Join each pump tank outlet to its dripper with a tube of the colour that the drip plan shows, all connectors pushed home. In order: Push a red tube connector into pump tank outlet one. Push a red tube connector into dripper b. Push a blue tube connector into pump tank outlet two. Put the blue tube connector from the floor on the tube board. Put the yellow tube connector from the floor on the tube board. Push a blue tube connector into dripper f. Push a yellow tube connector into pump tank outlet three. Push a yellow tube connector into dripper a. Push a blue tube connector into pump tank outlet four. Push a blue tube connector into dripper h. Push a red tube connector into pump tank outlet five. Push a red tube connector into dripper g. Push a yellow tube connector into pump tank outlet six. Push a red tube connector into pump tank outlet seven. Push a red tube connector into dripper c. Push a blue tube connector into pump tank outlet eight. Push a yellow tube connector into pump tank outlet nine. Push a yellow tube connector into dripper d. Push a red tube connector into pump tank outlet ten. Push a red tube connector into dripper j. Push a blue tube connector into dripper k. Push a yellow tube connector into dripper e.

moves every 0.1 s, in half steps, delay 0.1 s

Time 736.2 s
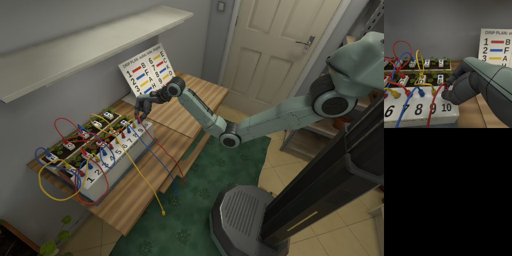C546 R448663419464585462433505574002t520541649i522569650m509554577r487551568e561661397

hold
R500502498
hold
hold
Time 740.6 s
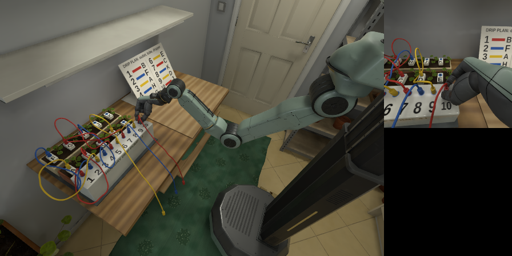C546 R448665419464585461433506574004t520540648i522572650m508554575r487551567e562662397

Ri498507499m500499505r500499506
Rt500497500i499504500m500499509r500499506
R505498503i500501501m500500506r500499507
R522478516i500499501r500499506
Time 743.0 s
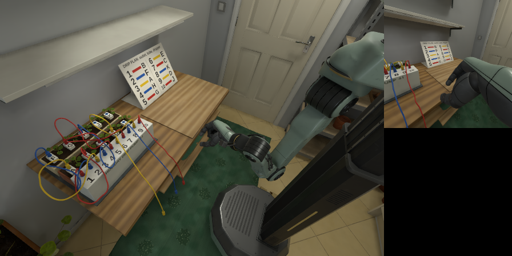C546 R529655380441578520498474597014t520533648i520580650m508552589r487549579e615684371

R556564464496494503500
R538568478496486489500
R522570487488486482500
R513570493474496485500
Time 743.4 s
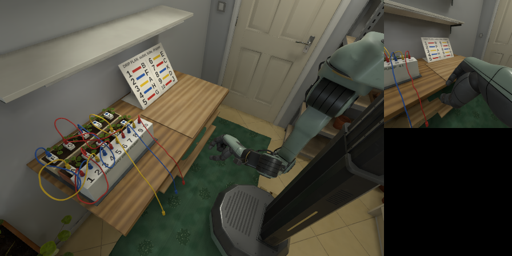C546 R538670374443581512490479597014t520533648i520580650m508552589r487549579e630684381

R508568498465504489500
R504562501463508491500
R502562502469512490500
R500572502477514486500
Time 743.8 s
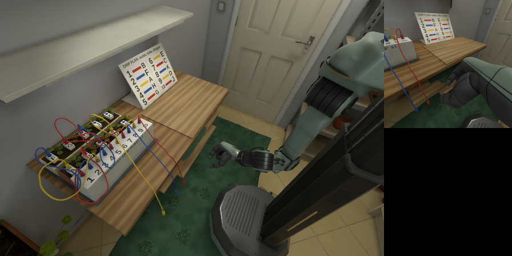C546 R539685373449586493496505600014t520533648i520580650m508552589r487549579e635684383

R498584500486514482500
R498596500496514480500
R496602499502516479500
R496606499506516478500
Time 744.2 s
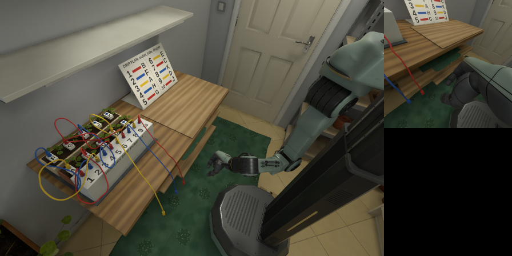C546 R539706373460592494509510599014t520533648i520580650m508552589r487549579e634684381

R498606498505512483500
R500606498502506491500
R502580500
R502536502
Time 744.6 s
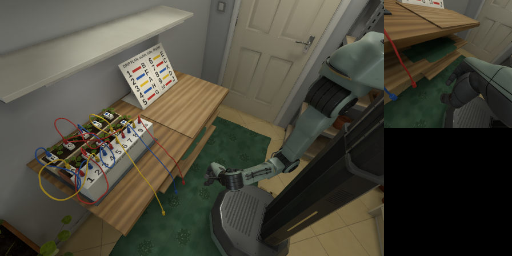C546 R539729373468595499515507599014t520533648i520580650m508552589r487549579e633684381

hold
hold
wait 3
R500498500
hold
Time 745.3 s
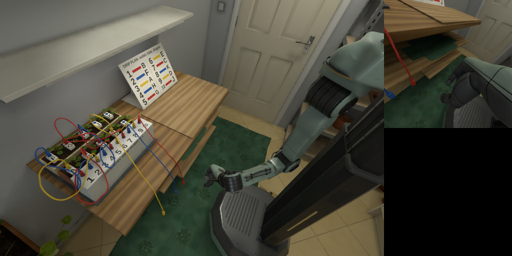C546 R539729373468595498515507599014t520533648i520580650m508552589r487549579e634684381

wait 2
R468514503502504502500
R436528505505506505500
R424534506506506507500
R426534505506506507500
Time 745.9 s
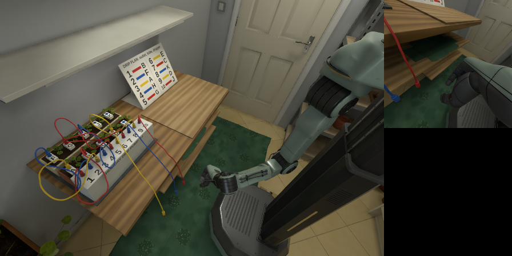C546 R530733374465594501518505598014t520533648i520580650m508552589r487549579e625685376

R427532505506508507500
R431530504506506507500
R458518503505504505500
R486506501
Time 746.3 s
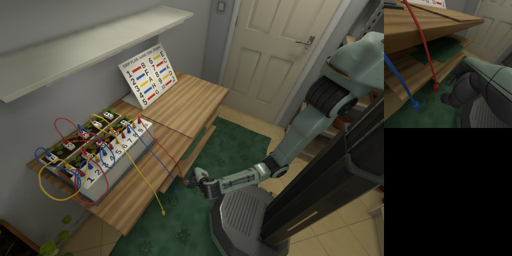C546 R514740375461592507522502597014t520533648i520580650m508552589r487549579e613684371

hold
hold
R492502502498500498500t500501500i500498500
R482504504
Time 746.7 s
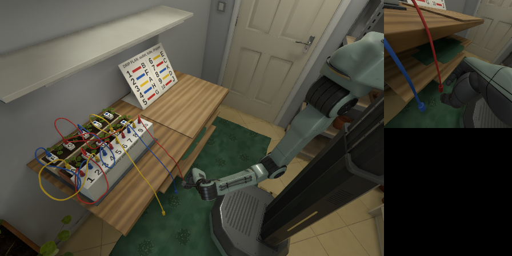C546 R514740375461592508523502597014t520533648i520580650m508552589r487549579e612684371

R479502506500500498500t500505499i501494499m500500497r500500498
R483502506499500496500t500499500i500499500m500501500r500499500
R490502502t500503500i500497500m500501500
Rt500499501i500502501m500500502r500500501
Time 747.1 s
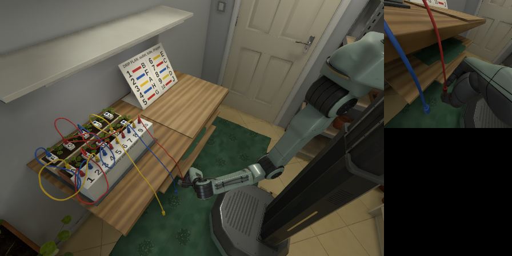C546 R510741376463593507523502597011t520535648i521577650m508553588r487548579e608684370

Ri500501500
Rt500500501i500498500
Rt500504500i500495500
Rt500506500
Rt500506500i501495500
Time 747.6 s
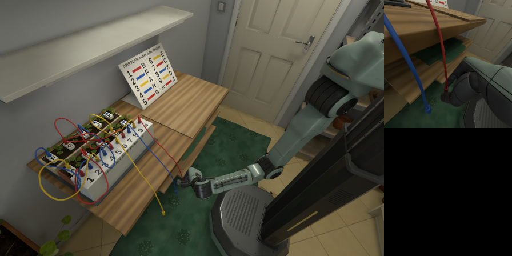C546 R510741376463593507523502597007t520537649i521574650m508552590r487548579e608684370

Rt500505500i501494500
Rt500505500i501494500
Rt500504499i500497499m500500499
Rt501508497i501494497m500500497r500500497
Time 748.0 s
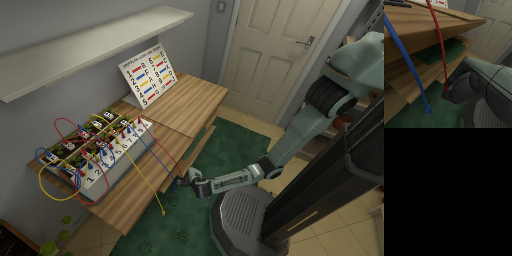C546 R510741376463593507523502597002t520541650i522570651m508552590r487548579e608684370

Rt501509497i501493497m500499496r500500496
Rt501509497i502491497m500500496
Rm500500496r500500497
Rm500500496r500500497
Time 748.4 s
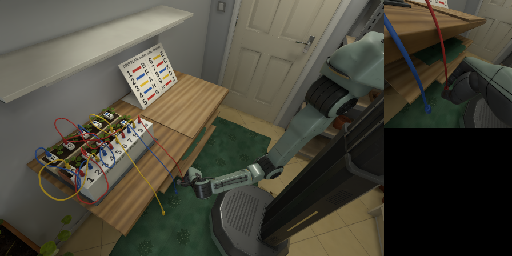C546 R510741376463593507523502597000t520542649i522570650m508552585r487549576e608684370

Rm500500496r500500497
R500492500500496500500t501510497i501489497m500500496r500501497
R502460500498484502500t501514496i502485495m500500496r500501497
R504424501499472504500t501515496m500500496r500501497
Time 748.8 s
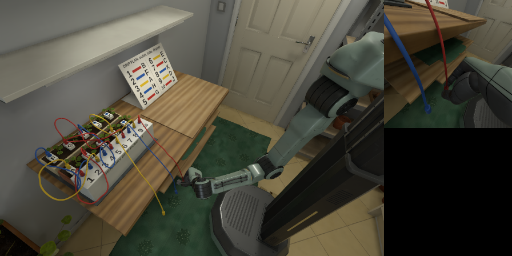C546 R510739376463593505520502598000t520542649i522570650m508553580r487549572e611684371

R508408500499466504500i502485495m500501497r500501497
R508406500499464504500
R506406501499464504500
R504406499501464504500t502515495m500501499r499501499
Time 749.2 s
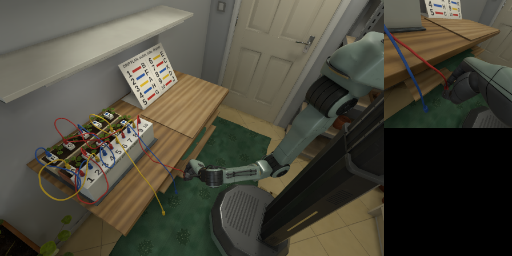C546 R511719376460591494494504600000t519542649i521570650m508553576r487550568e621685375

R504406499501464504500
R502406500499464504500
R500404502499466504500
R496400501499466504500
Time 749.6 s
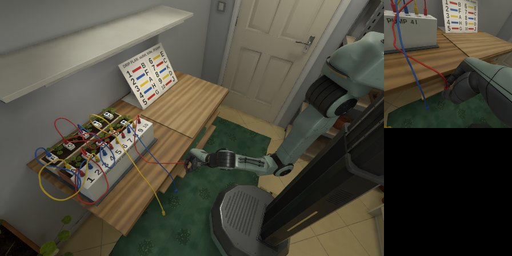C546 R512698375461590483467504594000t519543649i521570650m508554576r486551567e623685375

R489398498498466502500
R485400499498468502500
R480402500499470504500
R476402501499472504500
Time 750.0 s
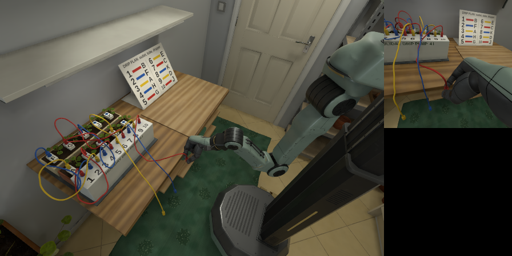C546 R509676375464589472444503583000t519543649i521570650m508554576r486551567e610684374

R476402501499472504500
R475402499499472506500
R478410501496472511500
R480420502493472514500
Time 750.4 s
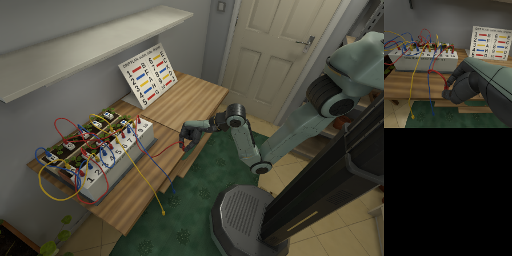C546 R504654374467587464428501569000t519543649i521570650m508554576r486551567e589679377

R480422502489474517500
R480418502488474519500
R480412500494476522500
R478406501499478523500
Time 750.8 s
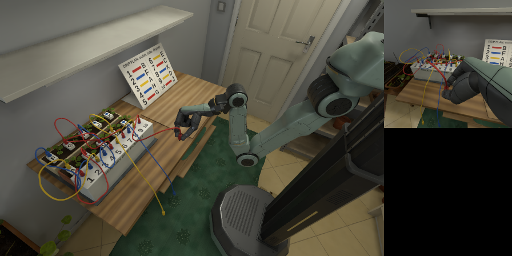C546 R500635374464580452415494553000t519543649i521570650m508554576r486551567e576673384

R475406499498474521500
R478414501497474517500
R488448502498484511500
R496484501
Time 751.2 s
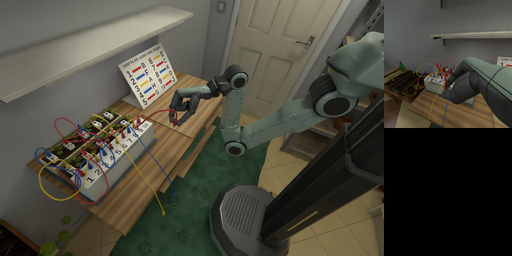C546 R495616374463575445409482537000t519543649i521570650m508554576r486551567e564664393

Rt503514496
hold
R500500500
hold
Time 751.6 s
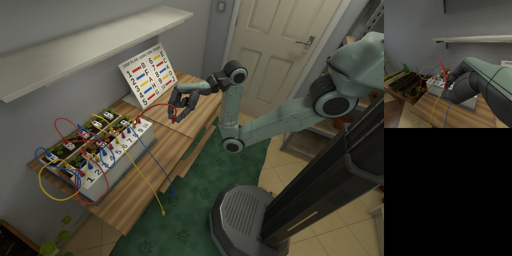C546 R495615374463574444409481536001t520542649i521570650m508554576r486551567e564664393

B501500500
B507500500
B517500500
B530500500
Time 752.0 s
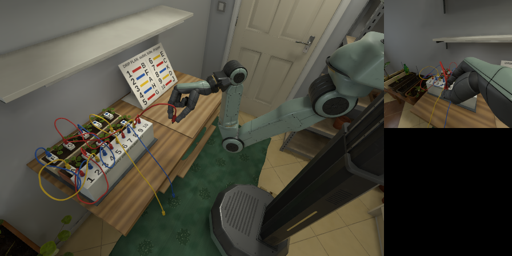C546 R494614374462574444409481536001t520542649i521570650m508554576r486551567e561664394

B540500500
B548500500
B553500500
B554500500
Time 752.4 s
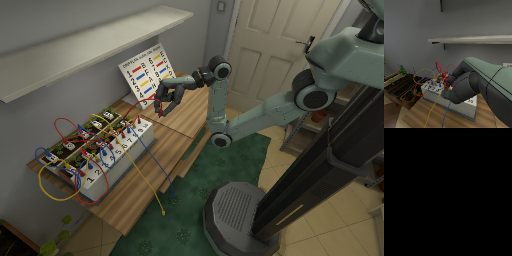C546 R476615383463574444409481536001t520542649i521570650m508554576r486551567e543664404

B552500500
B548500501
B540500501
B530500500
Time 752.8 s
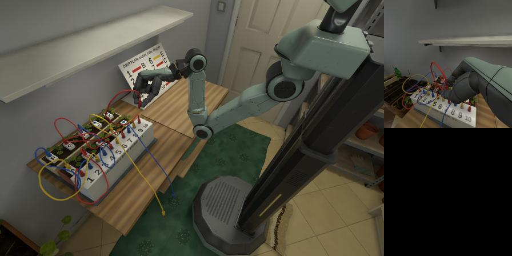C546 R456615394463574444409482536001t520542649i521570650m508554576r486551567e524664414

B519500500
hold
hold
B500500500
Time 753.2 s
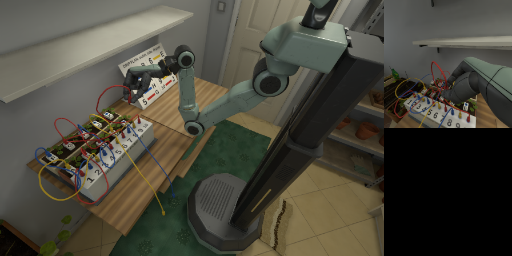C546 R450615397463574444409482536001t520542649i521570650m508554576r486551567e520664416

hold
hold
hold
hold
